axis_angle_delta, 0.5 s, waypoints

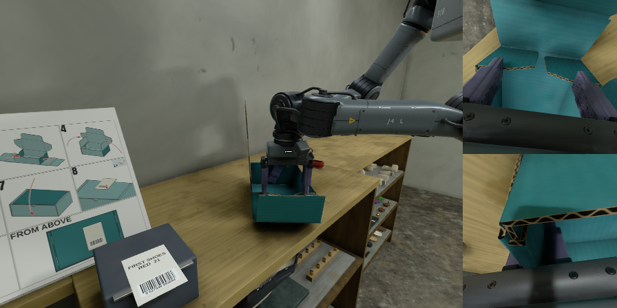R 516 -48 27, 36 3 -93, -23 97 -6, 18. L 452 189 95, 0 -1 -100, 97 23 -1, 94. Base. Camera 416 756 349, 29 -92 -28, -95 -30 -1

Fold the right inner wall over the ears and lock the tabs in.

right position: -0.2 0.1 0.4; rotation: -0.13 -0.99 -0.04 0.7; gripper: 0.9
left position: -0.2 0.0 -0.3; rotation: -0.09 0.96 0.28 0.3; gripper: 9.4
base: 0.0 0.0 0.0
